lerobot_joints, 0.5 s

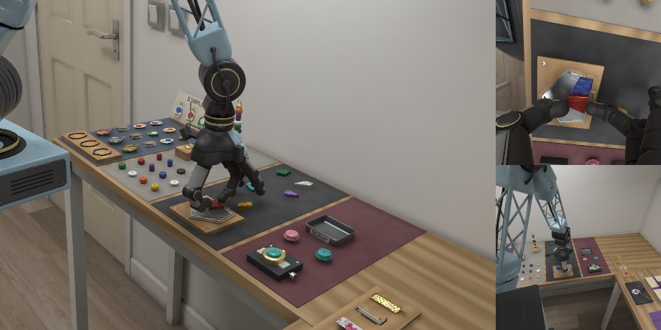R joints 48 21 6 135 -4 24 -36, 398 -303 26, 2 -1 -100, 100 -3 2, 23, tips 0 -26 158, 30 115 164, 0 21 160, -30 116 164. Torso joints 453. Base. Camera -342 -931 539, 74 55 -39, 63 -77 9
{"j1.pos": 47.7, "j2.pos": 20.7, "j3.pos": 6.2, "j4.pos": 134.7, "j5.pos": -4.4, "j6.pos": 23.6, "j7.pos": -36.0, "grip.pos": 15, "thumb_x.pos": 0.0, "thumb_y.pos": -26.0, "thumb_z.pos": 157.9, "index_x.pos": 30.3, "index_y.pos": 115.5, "index_z.pos": 164.4, "middle_x.pos": 0.0, "middle_y.pos": 20.7, "middle_z.pos": 160.3, "ring_x.pos": -30.3, "ring_y.pos": 115.9, "ring_z.pos": 163.9, "t1.pos": 453.3, "forward.pos": 0.0, "left.pos": 0.0, "turn_left.pos": 0.0}

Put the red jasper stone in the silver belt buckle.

{"j1.pos": 47.6, "j2.pos": 21.1, "j3.pos": 6.1, "j4.pos": 134.9, "j5.pos": -4.5, "j6.pos": 23.0, "j7.pos": -35.9, "grip.pos": 6, "thumb_x.pos": 0.0, "thumb_y.pos": -24.1, "thumb_z.pos": 157.2, "index_x.pos": 30.3, "index_y.pos": 116.5, "index_z.pos": 163.9, "middle_x.pos": 0.0, "middle_y.pos": 18.6, "middle_z.pos": 159.3, "ring_x.pos": -30.3, "ring_y.pos": 116.0, "ring_z.pos": 163.8, "t1.pos": 453.3, "forward.pos": 0.0, "left.pos": 0.0, "turn_left.pos": 0.0}
